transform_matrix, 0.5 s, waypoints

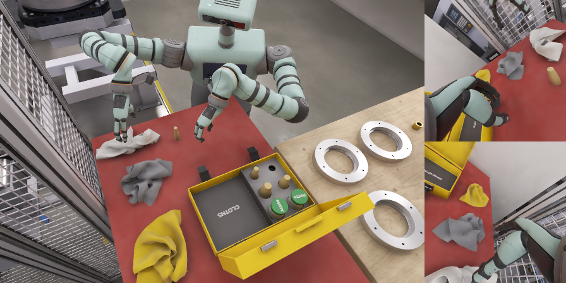R 543 -306 169, 0 0 -100, 99 -10 0, 81, tips 13 -10 103, 18 89 104, 3 90 105. L 519 -63 128, 0 1 -100, -84 55 1, 34, tips 12 -16 105, 18 -63 105, 4 -63 105. Base. Camera 1039 -32 792, -59 0 -81, -5 100 3
right matrix: 0.104 0.995 -0.004 0.543 0.995 -0.104 0.002 -0.306 0.002 -0.004 -1.000 0.169; gripper: 0.081; thumb: 0.013 -0.010 0.103; index: 0.018 0.089 0.104; middle: 0.003 0.090 0.105
left matrix: -0.549 -0.836 -0.001 0.519 -0.836 0.549 0.010 -0.063 -0.008 0.006 -1.000 0.128; gripper: 0.034; thumb: 0.012 -0.016 0.105; index: 0.018 -0.063 0.105; middle: 0.004 -0.063 0.105
base: 0.000 0.000 0.000

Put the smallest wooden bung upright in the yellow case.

right matrix: 0.251 0.968 0.000 0.570 0.968 -0.251 0.006 -0.332 0.006 -0.002 -1.000 0.163
left matrix: -0.602 -0.798 0.003 0.462 -0.798 0.602 0.000 -0.167 -0.002 -0.003 -1.000 0.122; thumb: 0.012 -0.015 0.105; middle: 0.004 -0.062 0.105
